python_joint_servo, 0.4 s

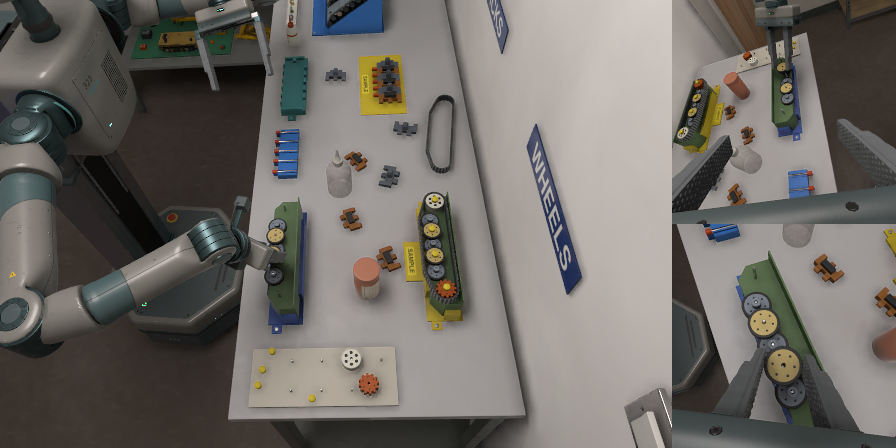R joints 83 72 -79 107 -76 70 -33, 582 -360 133, 19 43 -88, 91 -41 0, 45. L joints 77 31 -42 132 -94 84 10, 486 -6 331, 26 -71 -66, -96 -16 -22, 128. Torso joints 735. Base. Camera 844 -901 1122, -10 53 -84, 99 10 -6
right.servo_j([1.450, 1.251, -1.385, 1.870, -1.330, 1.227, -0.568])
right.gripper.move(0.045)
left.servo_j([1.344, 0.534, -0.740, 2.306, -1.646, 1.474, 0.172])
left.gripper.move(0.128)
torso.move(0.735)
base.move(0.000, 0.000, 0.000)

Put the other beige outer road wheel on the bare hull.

right.servo_j([1.437, 1.253, -1.389, 1.871, -1.337, 1.213, -0.572])
right.gripper.move(0.035)
